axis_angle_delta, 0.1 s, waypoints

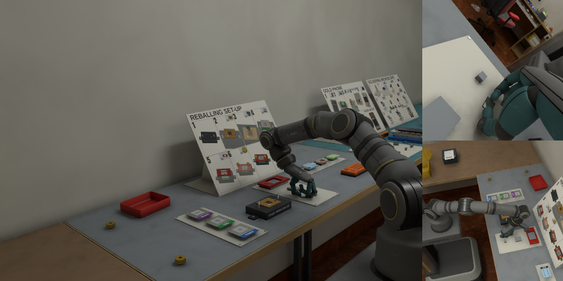R 457 -201 1, 0 -1 -100, -99 -10 0, 6, tips 14 25 90, 15 52 91, 5 37 56. Base. Camera -229 838 487, 71 -67 -23, -69 -72 -5

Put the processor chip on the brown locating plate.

position: 0.1 0.0 0.3; rotation: 0.30 -0.16 0.94 0.3; gripper: 0.0; thumb: 0.0 0.2 -0.1; index: 0.0 -0.4 -0.1; middle: 0.0 0.0 -0.2
base: 0.0 0.0 0.0
